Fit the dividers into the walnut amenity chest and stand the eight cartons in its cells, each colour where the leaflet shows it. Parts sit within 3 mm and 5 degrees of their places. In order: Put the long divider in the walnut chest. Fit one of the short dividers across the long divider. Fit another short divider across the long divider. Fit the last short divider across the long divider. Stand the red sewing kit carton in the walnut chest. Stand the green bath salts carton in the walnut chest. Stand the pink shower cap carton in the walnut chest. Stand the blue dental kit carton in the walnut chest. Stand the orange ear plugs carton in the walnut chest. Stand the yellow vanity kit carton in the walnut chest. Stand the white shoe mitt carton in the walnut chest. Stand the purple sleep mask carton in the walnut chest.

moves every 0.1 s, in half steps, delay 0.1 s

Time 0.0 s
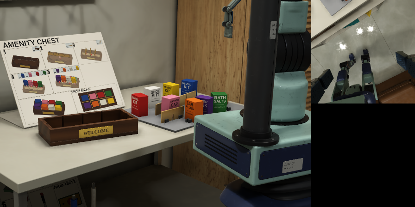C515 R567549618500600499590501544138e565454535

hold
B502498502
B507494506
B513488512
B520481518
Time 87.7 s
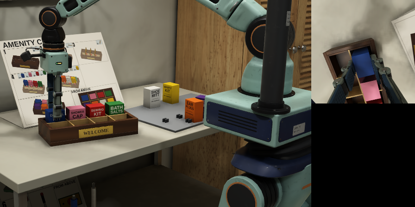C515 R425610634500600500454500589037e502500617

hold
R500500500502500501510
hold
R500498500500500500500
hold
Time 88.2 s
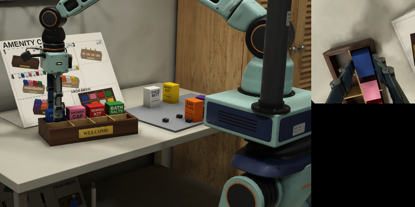C515 R425610634499600501454499589047e502500617

hold
hold
R500476500
R506452502
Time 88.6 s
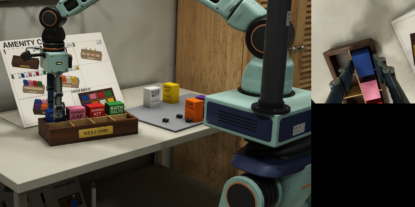C515 R425610634500600500454499589047e502500617

R529440509
R555448520500498500523
R579468529
R594490533498498499500
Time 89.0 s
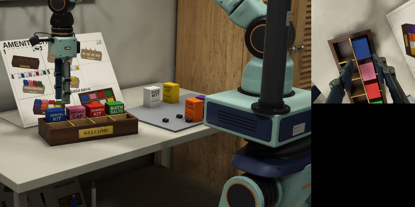C515 R433598637499600501453499588051e509491617

R602500536499496497500
R600502536
R600502536501498498500
R604502537501498498500
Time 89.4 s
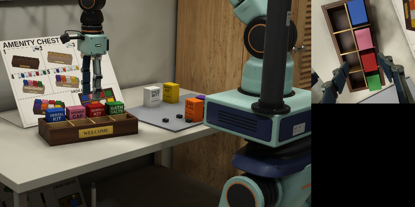C515 R455598645499600500452499587070e522479620

R604500537499496497500
R602500536
R600502536499498497500
R602502536501496498500
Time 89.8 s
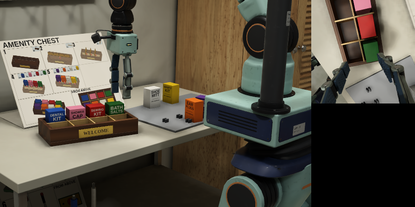C515 R477598653499600500450499586070e535472622

R602500536
R602500536501498498500
R602502536499498497500
R602502536499496497500
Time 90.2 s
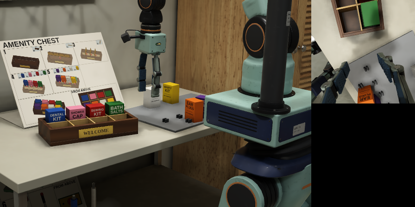C515 R499599661499600500448499585070e547467622

R601502538
R601500538501498498500
R600502536501498498500
R592500533501498498500
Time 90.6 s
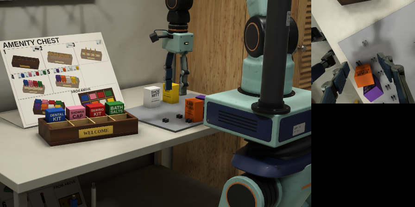C515 R521599669500600500446500584070e558464623

R574500525501498498500
R549500517
R523502507
R507500503
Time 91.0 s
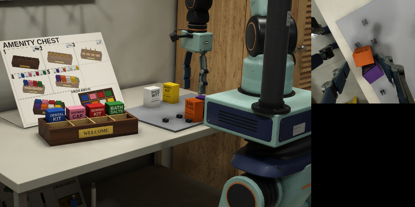C515 R535599674500600500445500583070e565463623

hold
hold
R498518499498498499500
R496536500
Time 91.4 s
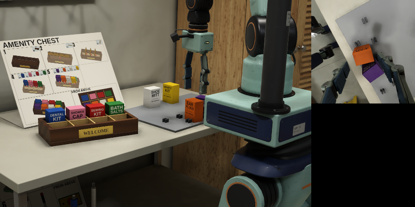C515 R536599674500600500444500583070e565463623

R497544501
R499540502
R500534500
R498530499
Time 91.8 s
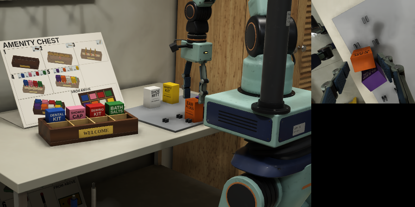C515 R535608674500600499444501583070e563467630

R500518500
hold
hold
R500500500500500500477
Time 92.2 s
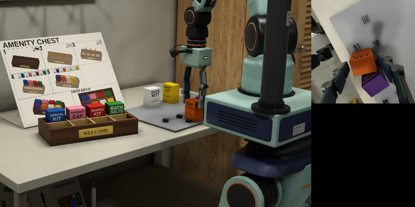C515 R535611674500600499444501583070e562469632

hold
hold
hold
hold
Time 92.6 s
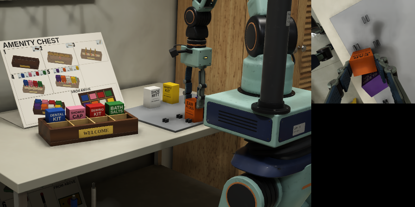C515 R535612674500600499444501583051e562469632

hold
R500498500502500501495
hold
R500500500500500500500
hold
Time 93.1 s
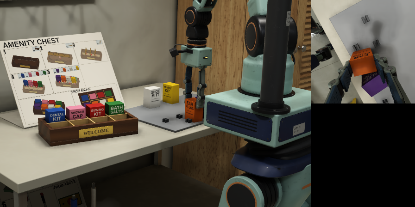C515 R535611674500600500444500583050e562469632

hold
hold
hold
R500476500
R497450497500502500500
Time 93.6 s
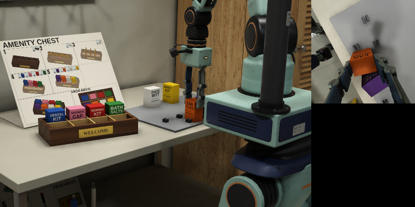C515 R535611674500600500444500583050e562469632

R483438483500512500500
R465442469500522500500
R450462458500530500500
R442482451497534501500
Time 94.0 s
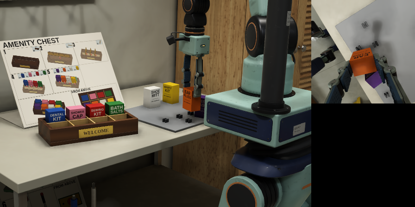C515 R531600671500600500451500587050e562463622

R440492450497536501500
R438492450499536502500
R438492450499536502500
R439492452497538501500
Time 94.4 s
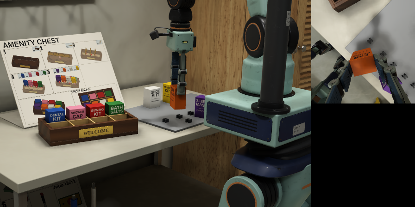C515 R519597660500600500476500597050e557461615

R438492456497538501500
R437492458499536502500
R435494459500536500500
R433494463500536500500
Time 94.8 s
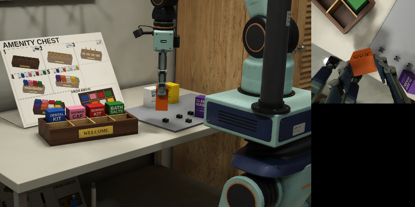C515 R505595650500600500504500600050e551461611

R432492466499538502500
R431492468499538502500
R430492470499536502500
R427492473499536502500
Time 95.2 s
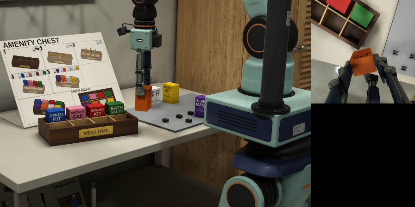C515 R491593642501600500532500595050e544462609

R428492476499538502500
R428492476499538502500
R427492477499536502500
R426492479500536500500
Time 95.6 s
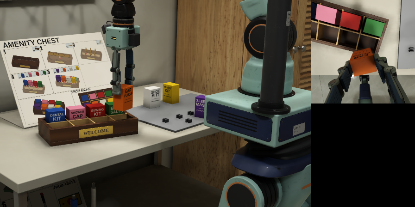C515 R475591637500600500557500582050e536465608

R424492480500536500500
R426494481501536503500
R428492482501536503500
R431492483499534502500
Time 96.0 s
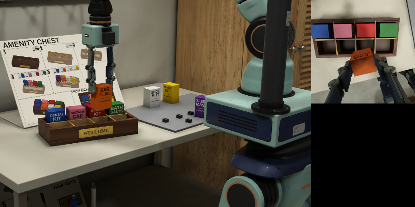C515 R458590632501600500577499563050e526470606

R444494489499526502500
R462498493499518502500
R482498497
hold
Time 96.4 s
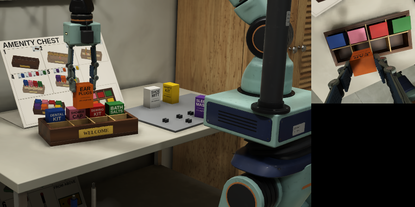C515 R446589630500600500589500546050e518475604

hold
hold
R500522500503500499500
R502546501
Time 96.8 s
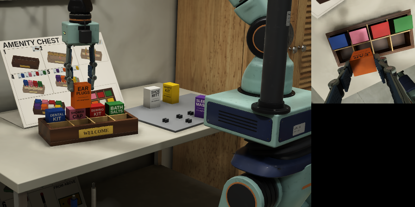C515 R446588630500600500589500546050e518475604

R501562503
R501562503
R502560501
R500556500
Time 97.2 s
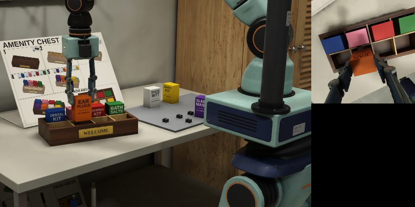C515 R446600630501600501589499545050e514480606

R500544500
R500530500
R500514500
R500504500
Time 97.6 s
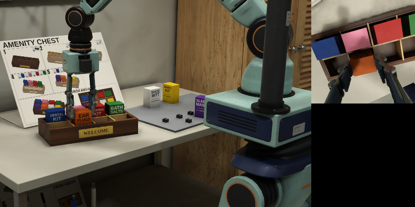C515 R446610630501600501589499546050e510484607

hold
hold
R500500500500500500511
hold
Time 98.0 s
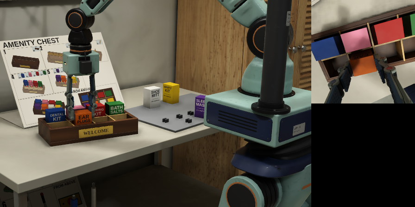C515 R446611630500600501589499546051e510484607

hold
hold
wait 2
R500476500
R503452503
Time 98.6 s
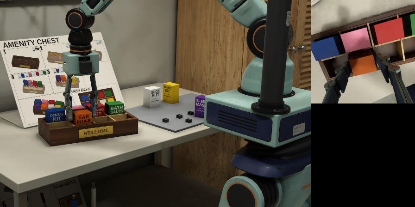C515 R446611630500600501589499546061e510484607

R515440521
R532446543500498500495
R547466566500496500500
R556488581498494499500
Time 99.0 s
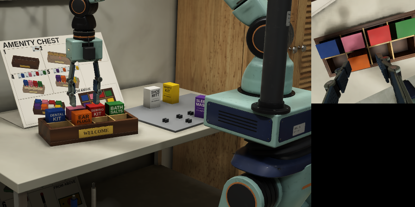C515 R449599635500600501589499546060e516478607

R560500587499492497500
R562500587501494498500
R562498587500494500500
R562498587500494500500
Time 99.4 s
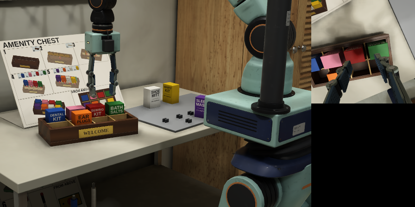C515 R462598653500600501586499550056e523476615

R562500587501494498500
R561500585501494498500
R560500587500494500500
R560500587502494501500
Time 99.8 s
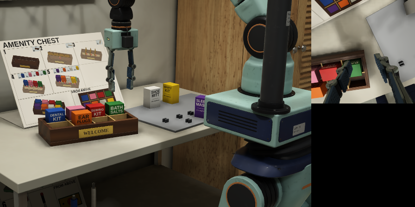C515 R475598671501600500584499554056e529477624

R560500587502494501500
R558498586500494500500
R562498587501494498500
R563500585501494498500
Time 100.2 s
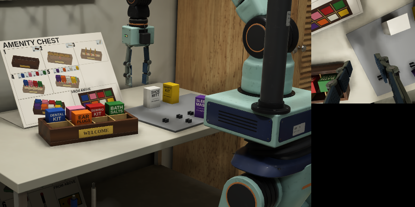C515 R488597690500600500581500558056e535479633

R561498585500494500500
R560500587502494501500
R562500587503494499500
R561500585501494498500
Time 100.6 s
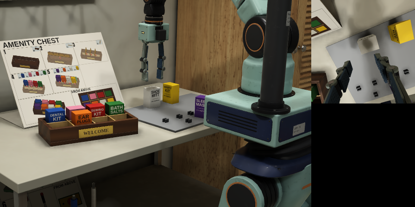C515 R502597709500600500578500562056e541485643

R558498581500494500500
R555500578502494501500
R543500560502496501500
R529500540
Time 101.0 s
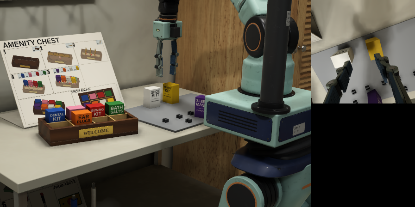C515 R514597727500600500575500566056e546493652

R513500520
hold
hold
hold
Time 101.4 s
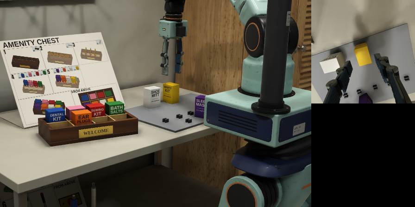C515 R518597733500600500575500566056e548497656

R500518500501496498500
R500536500
R498544499
R500540500
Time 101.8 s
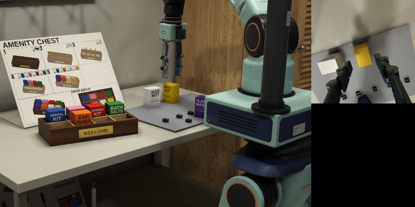C515 R518601732501600500574500568056e547498656

R500536500
R500532500
R500518500
hold
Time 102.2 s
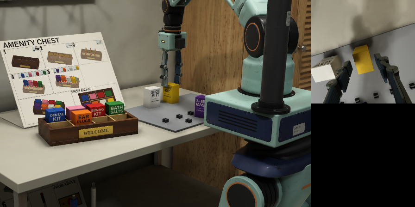C515 R518609733501600500574499568056e546502658

hold
R500500500500498500476
hold
hold
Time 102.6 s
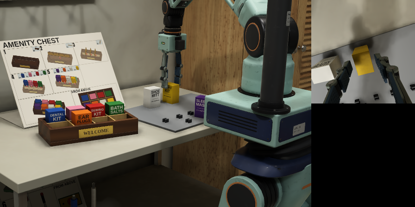C515 R518609732501600500573499568055e546502658

hold
hold
hold
hold
hold
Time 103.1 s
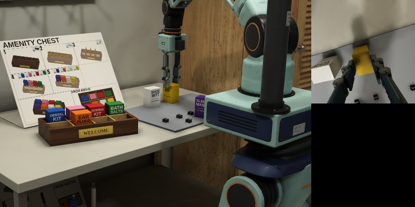C515 R518610732501600500573499568037e546502658

R500476500
R500450500
R499424497
R498412495500498500500
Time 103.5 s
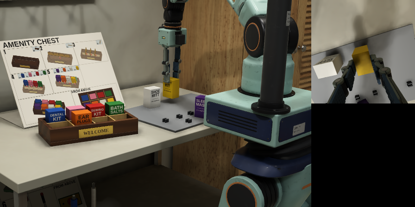C515 R518602732501600500573499568037e547499657

R488412476500490500500
R476424452500482500500
R465452430500474500500
R459478419498466499500
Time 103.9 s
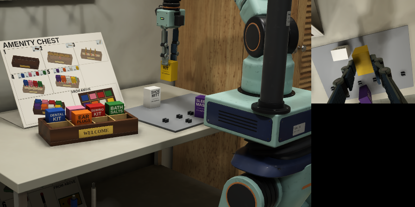C515 R515585725500600501566499575037e548488650

R458494416498464499500
R460496417498464499500
R458496416498464499500
R459496419498466499500
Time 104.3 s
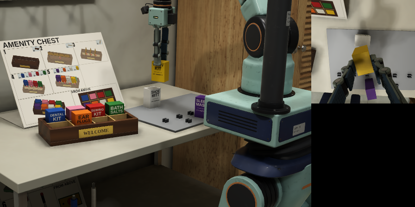C515 R506583707500600501544499590037e548478639

R459496419498466499500
R459496419500464500500
R461496420500464500500
R461496420498466499500
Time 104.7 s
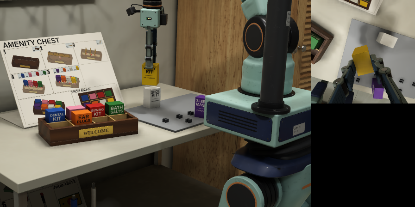C515 R497582689500600501518499598037e547472631

R461496420498466499500
R459496419498464499500
R458496416498464499500
R460496417500464500500
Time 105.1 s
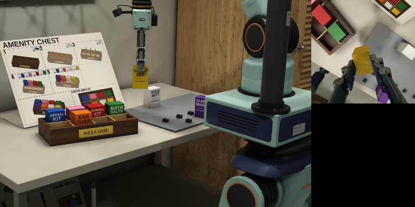C515 R488582672500600501492499600037e547467623

R460496417500466500500
R460496417498466499500
R459502419498466499500
R462512427497470501500
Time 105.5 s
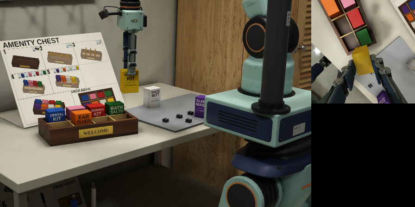C515 R480581654500600501466499594037e545465617

R478526452499482502500
R491532479500492500500
R498522495
hold
